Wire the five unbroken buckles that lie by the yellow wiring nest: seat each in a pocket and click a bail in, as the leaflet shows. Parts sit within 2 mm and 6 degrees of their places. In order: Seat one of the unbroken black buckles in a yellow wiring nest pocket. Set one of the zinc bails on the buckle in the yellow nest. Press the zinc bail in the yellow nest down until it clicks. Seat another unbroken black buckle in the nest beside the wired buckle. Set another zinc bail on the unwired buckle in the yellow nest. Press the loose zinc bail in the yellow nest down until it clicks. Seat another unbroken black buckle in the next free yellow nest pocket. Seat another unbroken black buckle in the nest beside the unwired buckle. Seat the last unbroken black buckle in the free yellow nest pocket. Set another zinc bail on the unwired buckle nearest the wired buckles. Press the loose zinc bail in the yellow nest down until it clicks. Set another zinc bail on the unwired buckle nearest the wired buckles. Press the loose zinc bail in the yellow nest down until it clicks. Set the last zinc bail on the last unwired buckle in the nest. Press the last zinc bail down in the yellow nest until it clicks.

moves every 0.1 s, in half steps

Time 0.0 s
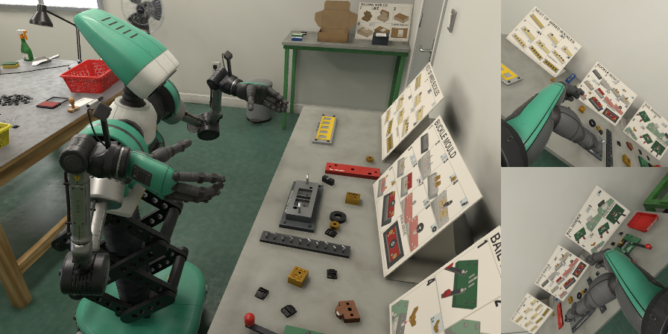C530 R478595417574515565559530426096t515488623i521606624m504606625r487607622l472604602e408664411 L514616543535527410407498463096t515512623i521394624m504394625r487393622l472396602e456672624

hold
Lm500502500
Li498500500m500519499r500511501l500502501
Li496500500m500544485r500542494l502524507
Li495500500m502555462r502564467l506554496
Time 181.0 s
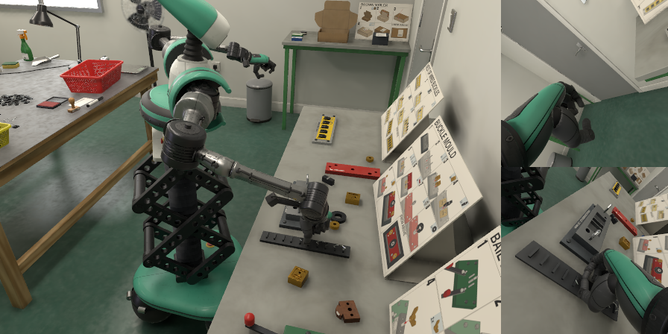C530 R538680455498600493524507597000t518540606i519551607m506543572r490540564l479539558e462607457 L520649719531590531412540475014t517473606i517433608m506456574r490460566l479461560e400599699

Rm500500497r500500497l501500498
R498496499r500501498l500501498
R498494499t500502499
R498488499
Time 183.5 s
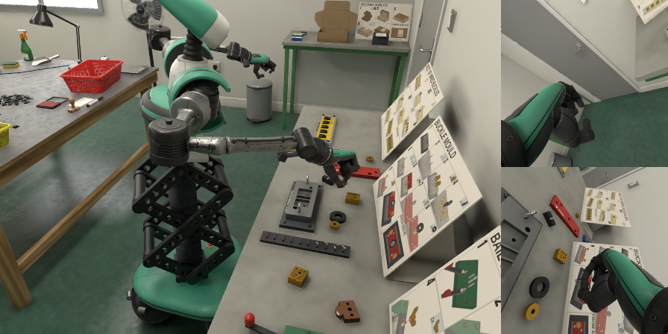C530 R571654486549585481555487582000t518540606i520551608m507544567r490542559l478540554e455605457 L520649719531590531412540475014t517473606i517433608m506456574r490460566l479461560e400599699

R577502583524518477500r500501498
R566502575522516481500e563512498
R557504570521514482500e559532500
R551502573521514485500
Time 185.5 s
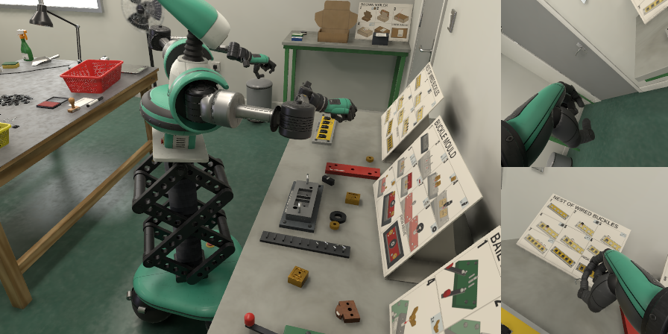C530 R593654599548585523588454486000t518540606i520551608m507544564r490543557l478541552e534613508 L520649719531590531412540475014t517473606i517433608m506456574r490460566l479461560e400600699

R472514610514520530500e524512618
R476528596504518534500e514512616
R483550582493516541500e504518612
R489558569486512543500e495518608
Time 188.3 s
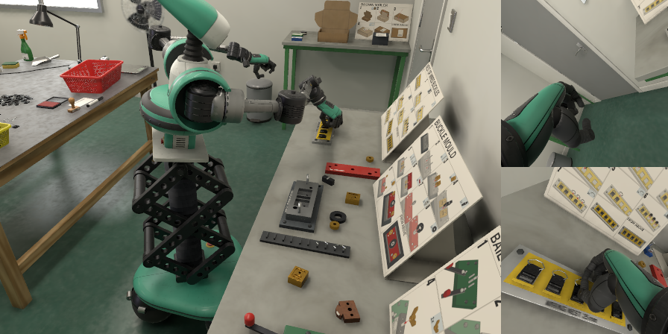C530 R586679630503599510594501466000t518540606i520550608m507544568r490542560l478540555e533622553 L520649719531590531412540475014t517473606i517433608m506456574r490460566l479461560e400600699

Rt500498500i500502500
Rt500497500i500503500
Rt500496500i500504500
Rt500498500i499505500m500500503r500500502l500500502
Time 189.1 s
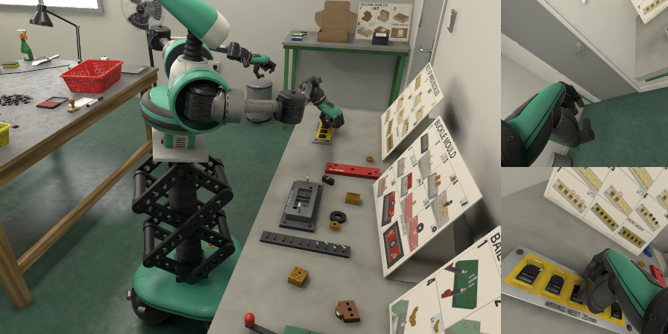C530 R586679629503599510594501466000t518537606i519557608m507543573r490540564l478540557e533622553 L520649719531590531412540475014t517473606i517433608m506456574r490460566l479461560e400600699

R501494498r500500502
R500492500
R500490500l501499501
R499488502498492499500
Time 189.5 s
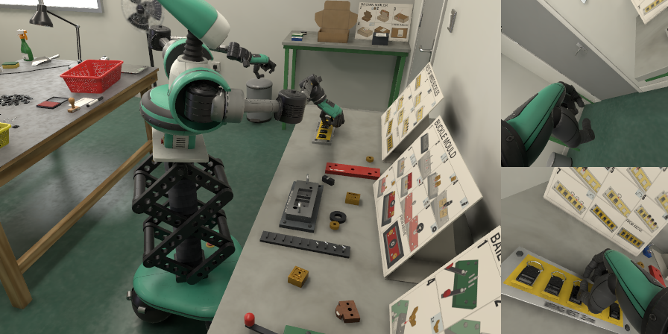C530 R586677629503599510594501466000t518537606i519557608m507543574r490540566l478540559e533622552 L520649719531590531412540475014t517473606i517433608m506456574r490460566l479461560e400600699

R499486502497472498500
R497486501496450495500e515486455
R497490501496428495500e517486437
R497494501493414496500e514490430
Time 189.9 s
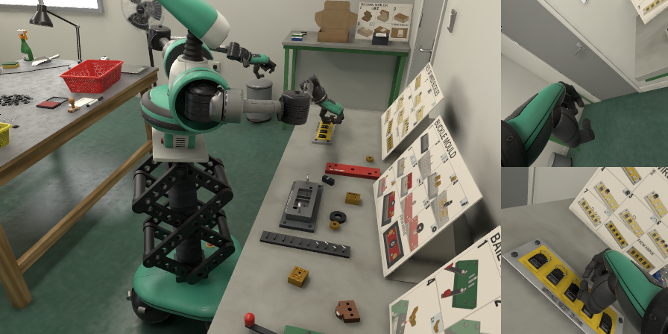C530 R585675630502600507600498505000t518537606i519557608m507543574r490540566l479539559e536619545 L520649719531590531412540475014t517473606i517433608m506456574r490460566l479461560e400600699

R497496501493408496500
R496496502493406496500
R496496502495404497500e504498457
R496496502497406498500
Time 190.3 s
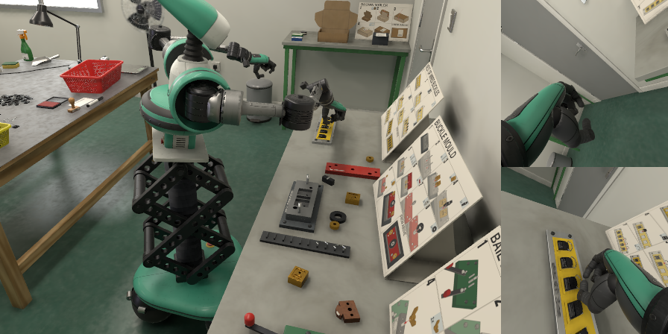C530 R585675630501600502575498566000t518537606i519557608m507543574r490540566l479539559e537619534 L520649719531590531412540475014t517473606i517433608m506456574r490460566l479461560e400600699

R498494503497410498500
R498496503497418501500
R498496503499434502500
R498498503500456500500
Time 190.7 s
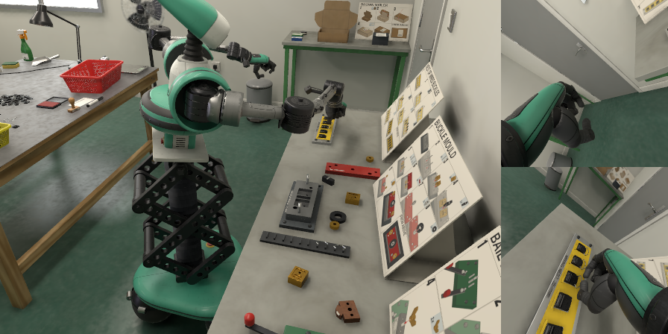C530 R584674631500600500532500595000t518537606i519557608m507543574r490540566l479539559e537621534 L520649719531590531412540475014t517473606i517433608m506456574r490460566l479461560e400600699

R499500502500478500500
hold
hold
hold
hold
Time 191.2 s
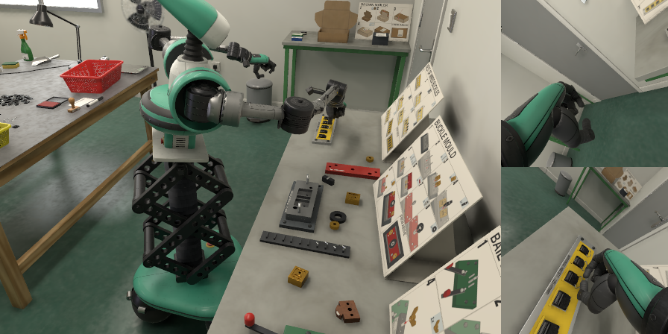C530 R584674631500600500526500597000t518537606i519557608m507543574r490540566l479539559e536622535 L520649719531590531412540475014t517473606i517433608m506456574r490460566l479461560e400600699

R500504500500508500500t500498500i500502500
R500510500500514500500t500495500i499504500
R500512500500512500500i499504500
R500514500
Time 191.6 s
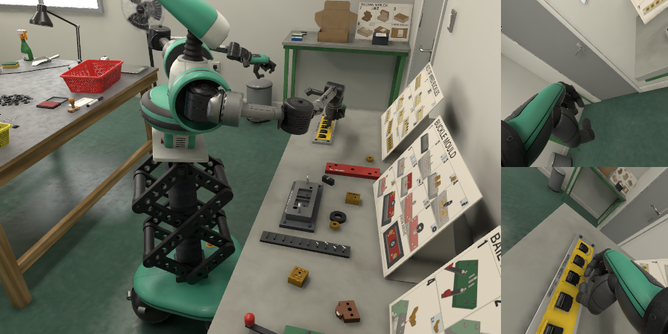C530 R584676631500600500533500594005t518533606i518561608m507543574r490540566l479539559e536622535 L520649719531590531412540475014t517473606i517433608m506456574r490460566l479461560e400600699

R500514500
R500516500
R500514500
R500512500
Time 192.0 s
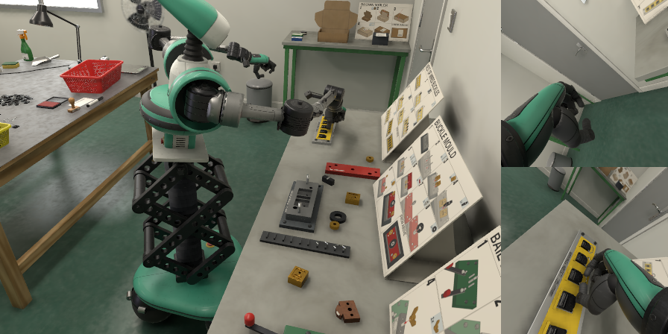C530 R584679631500600500533500594005t518532606i518561608m507543574r490540566l479539559e536624535 L520649719531590531412540475014t517473606i517433608m506456574r490460566l479461560e400600699

R500508500500496500500e501498503
R500508500500490500500
R500508500500488500500
R500510500500488500500t500500501i500501501
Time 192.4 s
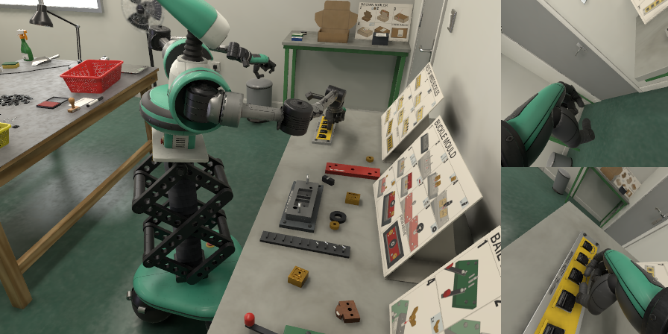C530 R584679631500600501527499596005t518532606i518561607m507543574r490540566l479539559e536624536 L520649719531590531412540475014t517473606i517433608m506456574r490460566l479461560e400600699

R498514499
R498520499
R498526499i499502502
R498532499
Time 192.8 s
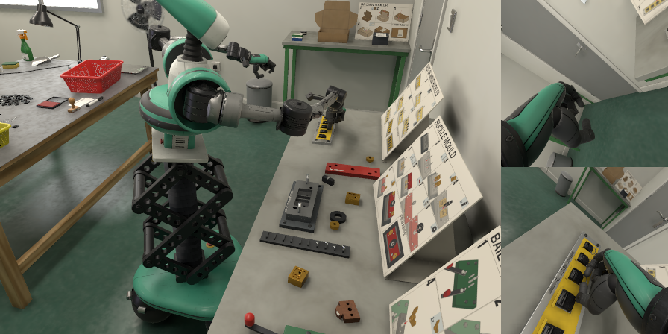C530 R584680631501600501525498597004t517533605i518561606m507543574r490540566l479539559e536625537 L520648719532590531412540475014t517473606i517433608m506456574r490460566l479461560e400600699

R498536499i499502503
R499538497t500499503i499502504
R499540497
R499538497t500498504i499503505
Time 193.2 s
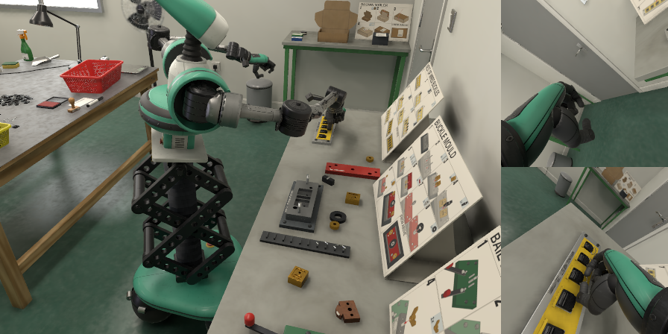C530 R584680631501600502525498597004t517533604i518561606m507543574r490540566l479539559e536625537 L520648718532590531412540475014t517473606i517433608m506456574r490460566l479461560e400600699

R499526497
R499512497
R499500497t500497504i499504505
R499490497t500497504
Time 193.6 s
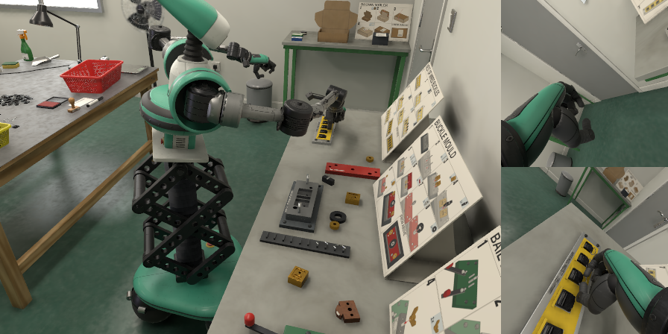C530 R584679631500600501525499597004t517533607i518561609m507543574r490540566l479539559e536625536 L520649719531590531412540475014t517473606i517433608m506456574r490460566l479461560e400600699

R498478499
R498472499t500498501
R499474497t500501498i500499498
R499484497500502500500t500502497i500497497
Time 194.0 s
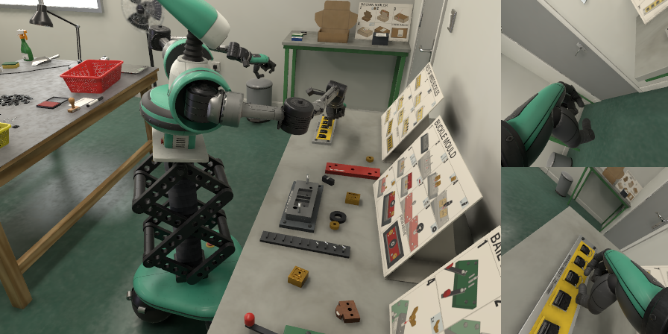C530 R584674631500600500525500597008t517531608i517564610m507543574r490540566l479539559e536623536 L520649719531590531412540475014t517473606i517433608m506456574r490460566l479461560e400600699

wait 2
Ri500499499
hold
R500498500t500501500i500499500
R500496500t500500499i500497499
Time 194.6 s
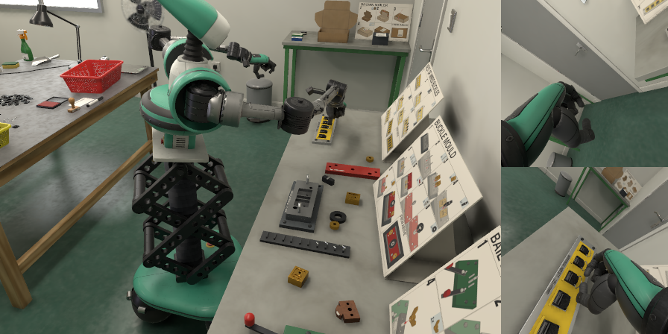C530 R584674631500600500526500597004t517533607i518561608m507543574r490540566l479539559e536622535 L520649719531590531412540475014t517473606i517433608m506456574r490460566l479461560e400600699

R501490498t501503498i501495498m500500497r500500498l500500498
R499482494502500497500t501500500i500499500m500500501r500501500l500500501e503486488
R500472488505500492500t500500501r500500501l500500501
R501458472512500482500
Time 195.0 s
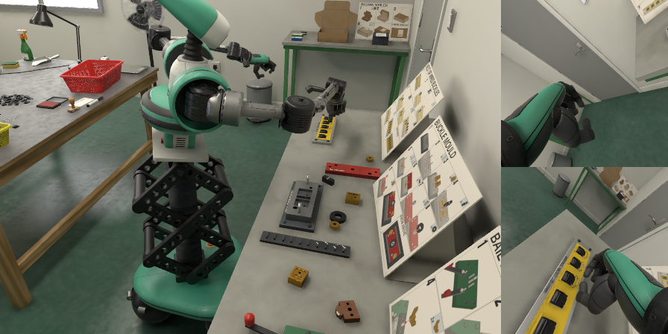C530 R584669629504600503526496597003t518534606i518560608m507543574r490540566l478539560e537620532 L520649719531590531412540475014t517473606i517433608m506456574r490460566l479461560e400599699

R502448456519502470500i500501500
R505440437529502459500
R505442422532500454500
R507454407525500457500
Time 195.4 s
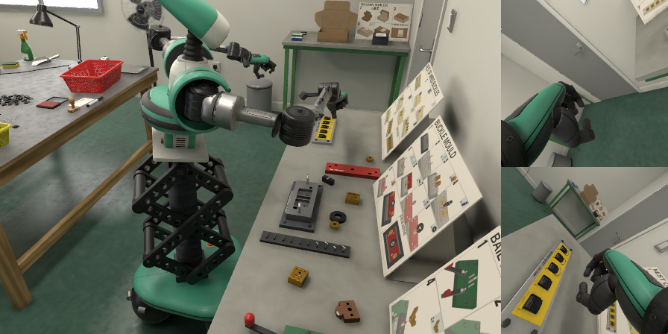C530 R586658616533592522521470593003t517534607i518560608m507543575r490540566l478539560e534619510 L520649719532590531412540475014t517473606i517433608m506456574r490460566l479461560e400600699

R509468397514500464500e454498387
R516484387503502473500e451490399
R520496380496504481500e448488412
R521504375492504483500e445488419
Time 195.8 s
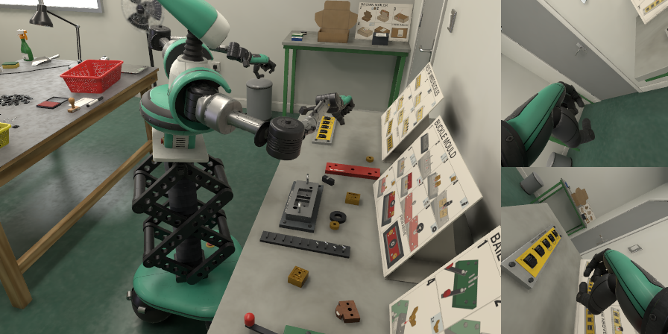C530 R590654593550584523517465592003t517534607i518560608m507543575r490540566l478539560e524618488 L520649719531590531412540475014t517473606i517433608m506456574r490460566l479461560e400600699

R521502375492504483500e441484426
R519502374491504485500
R516502375491506485500
R509504375489506488500
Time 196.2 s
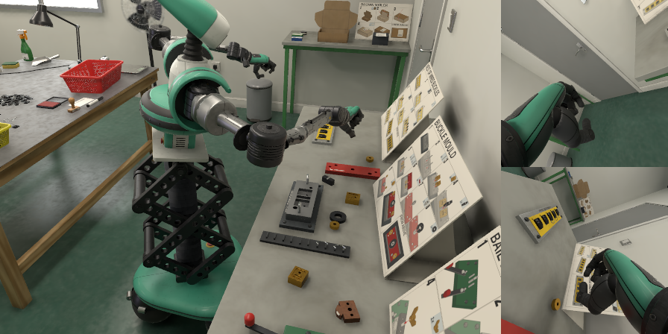C530 R593654567560578516516469594003t517534607i518560608m507543575r490540566l478539560e511615474 L520649719531590531412540475014t517473606i517433608m506456574r490460566l479461560e400599699

R502502378488506492500
R492500379486504496500
R484500378484506499500
R479500377483506501500
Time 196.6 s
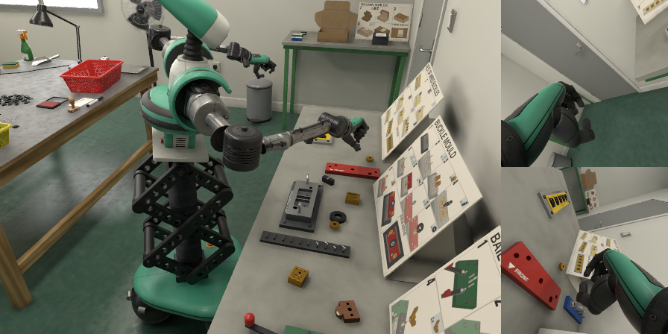C530 R591654541563577506519478596003t517534607i518560608m507543575r490540566l478539560e496612464 L520649719531590531412540475014t517473606i517433608m506456574r490460566l479461560e400599699

R475500379482506503500
R475500379482506503500
R474500378483506504500
R467500381484506506500e430490483
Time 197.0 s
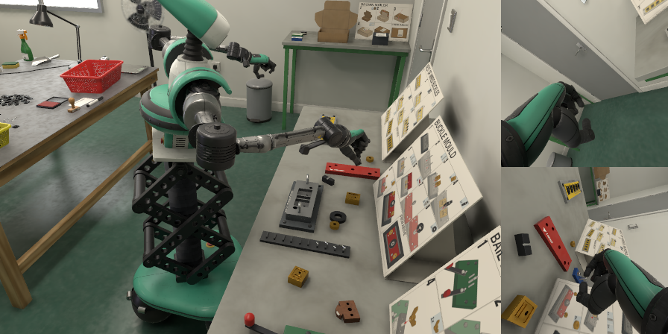C530 R586654516562578494523489597003t517534607i518560608m507543575r490540566l478539560e481608458 L520649719531590531412540475014t517473606i517433608m506456574r490460566l479461560e400599699

R458500385484506511500e429496488
R448498388486506515500
R442500391488504518500
R439498392490504520500
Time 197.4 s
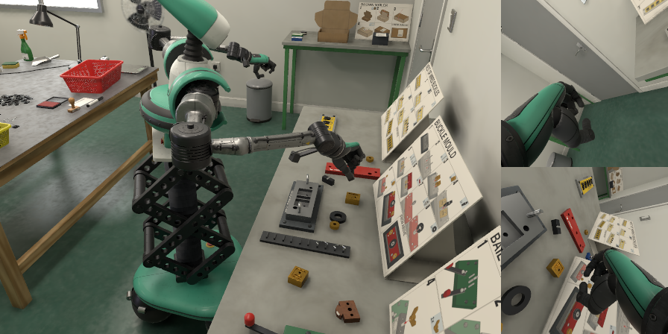C530 R574654493554583485527501596003t517534607i518560608m507543575r490540566l478539560e466607457 L520649719531590531412540475014t517473606i517433608m506456574r490460566l479461560e400600699

R438498393490506520500
R438500393490506520500
R439502394490504522500
R442512401495504526500
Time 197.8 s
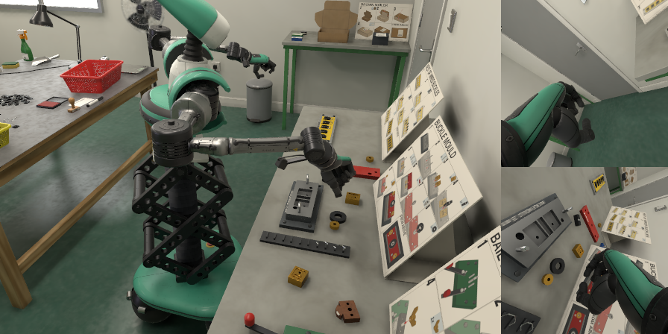C530 R561655471541588478529510595003t517534607i518560608m507543575r490540566l478539560e455605457 L520649719531590531412540475014t517473606i517433608m506456574r490460566l479461560e400600699

R450524411501504532500
R460542422508504539500
R470554436515502543500
R476560444518502542500
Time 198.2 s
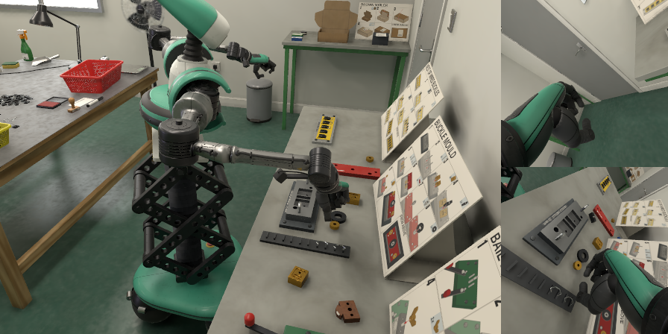C530 R552664456516598485528510596003t517534607i518560608m507543575r490540566l478539560e459605457 L520649719531590531412540475014t517473606i517433608m506456574r490460566l479461560e400600699

R482556455517502537500
R486542467513502528500
R491528480507500519500
R497512491503500509500
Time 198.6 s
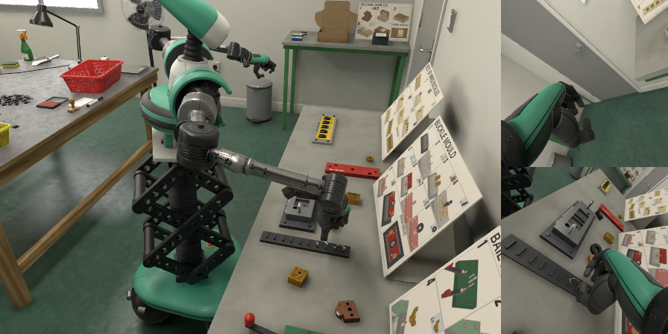C530 R548672450499600493527507596003t517534607i518560608m507543575r490540566l478539560e470607457 L520649719531590531412540475014t517473606i517433608m506456574r490460566l479461560e400600699

hold
R498500499
hold
hold
hold
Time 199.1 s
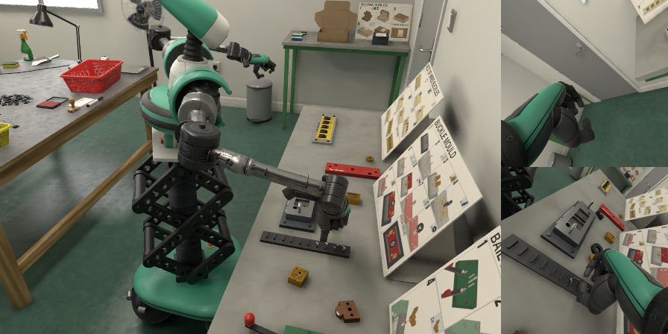C530 R548672450498600494527507596003t517534607i518560608m507543575r490540566l478539560e471607457 L520649719531590531412540475014t517473606i517433608m506456574r490460566l479461560e400600699

R501506503492500502500
R502516504486498503500
R503528507480496506500
R505534508477496506500
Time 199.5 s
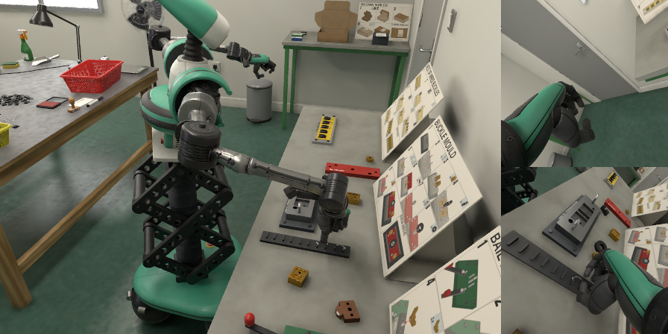C530 R548675450496599485526516595003t517534607i518560608m507543575r490540566l478539560e471607457 L520649719531590531412540475014t517473606i517433608m506456574r490460566l479461560e400600699

R503534507483498504500
R501526503492498502500
R500516500
R500510500
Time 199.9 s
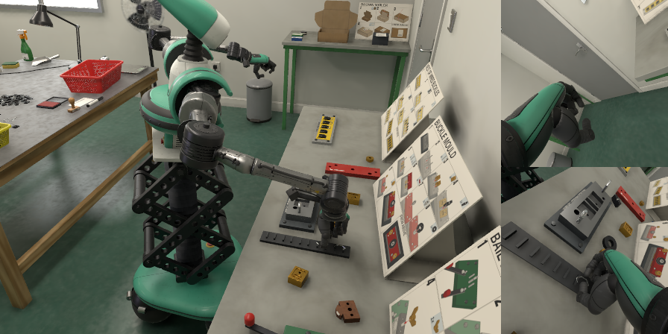C530 R549680451494597477524524594003t517534607i518560607m507543575r490540566l478539560e472607457 L520649719531590531412540475014t517473606i517433608m506456574r490460566l479461560e400600699

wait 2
Ri499502502
hold
R498504499t500503500i500499502
R498498499508498498500t500505500i500497502
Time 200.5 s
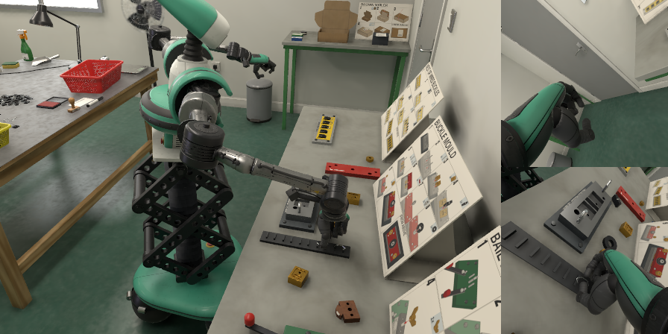C530 R549680451494597477524524594002t518534607i518559607m507543575r490540566l478539560e472607457 L520649719531590531412540475014t517473606i517433608m506456574r490460566l479461560e400600699

R499492497517496496500i500497501
R500494500522494495500i501495500
R502496504523494494500t500502500i501495500
R502500504517496496500i501495500
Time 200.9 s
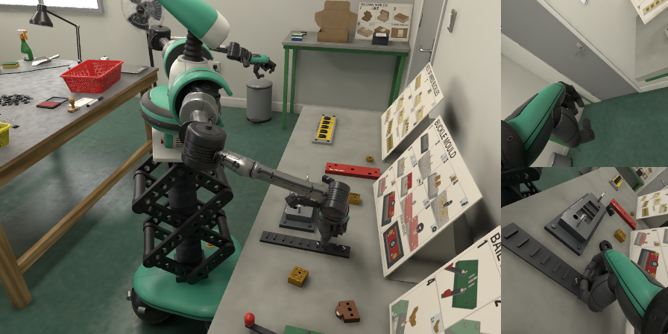C530 R549680452498600490521510597000t518539607i519554608m507543575r490540566l478539560e474608457 L520649719531590531412540475014t517473606i517433608m506456574r490460566l479461560e400600699

Rt500503500
Rt500501500
Rt500502498i500498498m500500499r500500499l500500499
Rt500503497i500496497m500500497r500500497l501500497
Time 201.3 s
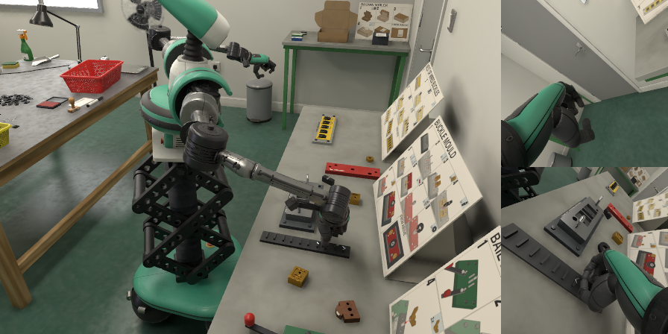C530 R549680452499600494520507598000t518539607i519552608m507543574r490540566l478539560e474608457 L520649719531590531412540475014t517473606i517433608m506456574r490460566l479461560e400600699

Rt500502498i500498498
Rt500501500m500500497r500500497
R500498500m500500497r500500497l500500498
R500496500r500501498
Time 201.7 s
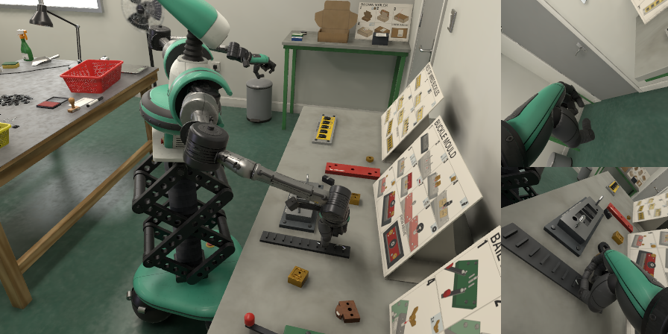C530 R549680452499600493520507598000t518540606i519551607m507543571r490540563l479539556e474608457 L520649719531590531412540475014t517473606i517433608m506456574r490460566l479461560e400600699

R500492500m500500498l500501498
R498486499
R498482496
R500480493
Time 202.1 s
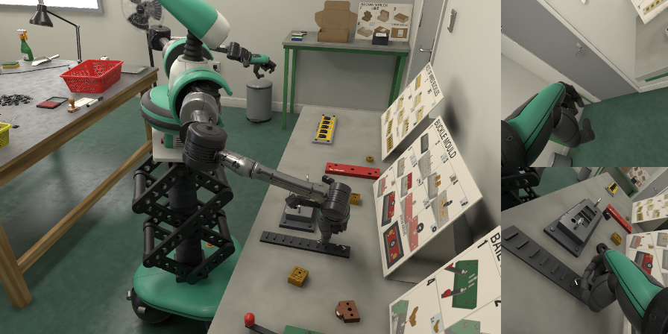C530 R549677452499600493520507598000t518540606i519551607m507543569r490541561l479540555e474608457 L520649719531590531412540475014t517473606i517433608m506456574r490460566l479461560e400600699

R502480489
R503486492r500501499
R499494497i500499500
hold
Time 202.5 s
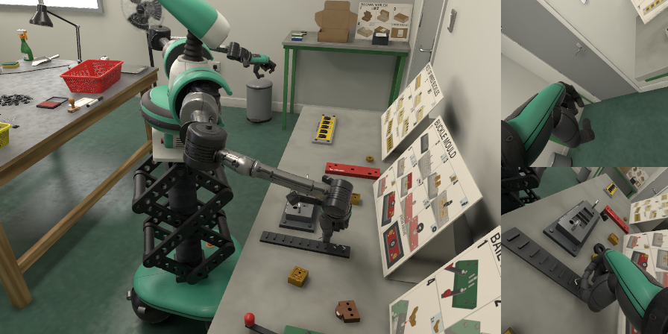C530 R549674450499600494520507598000t518540606i519551607m507543569r490541561l479540555e474608457 L520649719531590531412540475014t517473606i517433608m506456574r490460566l479461560e400600699

Rt500501499
Rt500502499i500499500
R500496500
R500490500
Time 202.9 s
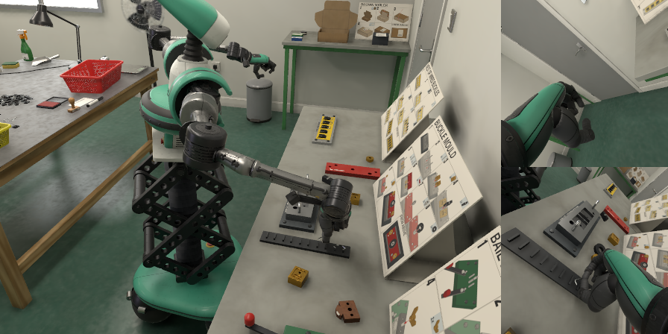C530 R549674450499600493520507598000t518540606i519551607m507543569r490541560l479540555e474608457 L520649719531590531412540475014t517473606i517433608m506456574r490460566l479461560e400600699

R503480502498502496500i500498499
R507470507495504492500
R513454520490506479500e456500495
R522442536486508467500e436498497
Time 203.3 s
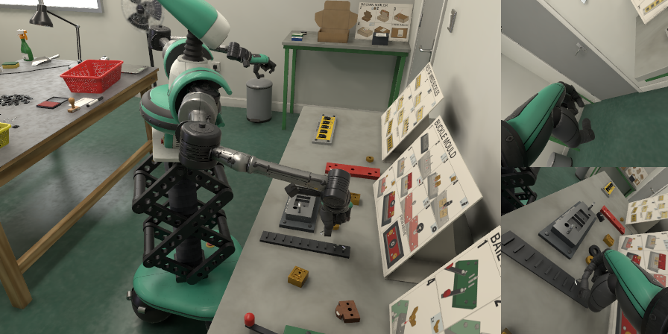C530 R551669452505599490523509597000t518540606i519550607m507543569r490541560l479540555e469607457 L520649719531590531411539475014t517473606i517433608m506456574r490460566l479461560e400599699

R534434550483514456500e426492500
R545438563485518450500
R558452576493522452500m499501499
R568468582504522457500t500503499i500497499
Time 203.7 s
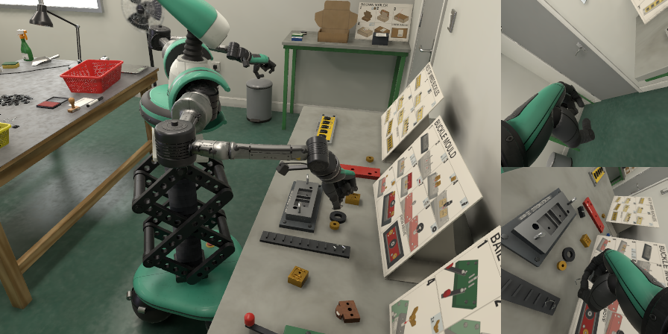C530 R560657462531592478535510593000t518540606i519550607m507543569r490541560l479540555e457606457 L520649719531590531412540475014t517473606i517433608m506456574r490460566l479461560e400600699

R575484586516524465500t500503498m500501498r499500499l500500499
R579496591521524471500t500504498i501496498m500500498r499501498
R583502594525524473500m500500498l500501498
R581504592525522473500m500500498r500501498
